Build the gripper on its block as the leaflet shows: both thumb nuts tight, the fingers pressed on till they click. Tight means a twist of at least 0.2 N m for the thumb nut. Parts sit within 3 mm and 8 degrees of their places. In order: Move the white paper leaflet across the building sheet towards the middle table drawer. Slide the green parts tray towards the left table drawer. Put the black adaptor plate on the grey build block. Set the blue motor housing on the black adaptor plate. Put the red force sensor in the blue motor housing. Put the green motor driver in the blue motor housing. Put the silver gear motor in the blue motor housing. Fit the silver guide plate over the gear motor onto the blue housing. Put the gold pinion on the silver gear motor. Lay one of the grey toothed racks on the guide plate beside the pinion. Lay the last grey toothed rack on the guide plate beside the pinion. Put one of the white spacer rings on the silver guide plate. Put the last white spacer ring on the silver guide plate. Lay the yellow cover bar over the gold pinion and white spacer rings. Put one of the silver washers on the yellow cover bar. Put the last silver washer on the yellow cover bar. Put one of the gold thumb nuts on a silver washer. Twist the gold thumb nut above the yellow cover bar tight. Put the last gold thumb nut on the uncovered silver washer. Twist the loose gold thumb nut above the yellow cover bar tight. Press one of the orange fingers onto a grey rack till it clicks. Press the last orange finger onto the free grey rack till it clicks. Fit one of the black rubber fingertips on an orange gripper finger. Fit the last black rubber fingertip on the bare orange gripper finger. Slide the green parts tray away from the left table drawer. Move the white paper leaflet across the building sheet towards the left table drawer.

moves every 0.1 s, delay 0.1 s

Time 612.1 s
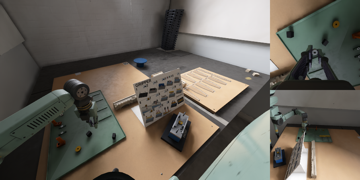C539 R442621326499600500401499485015e399572247

R556492500500497499500
R556493501500497499500
R554494502499497499500
R555494503500497499500
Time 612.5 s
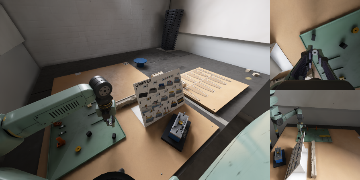C539 R466618325499600500402499481015e402565263

R556493504500497499500e521484549
R554494504500497499500
R555495505500497499500
R555495507500497499500e534487547
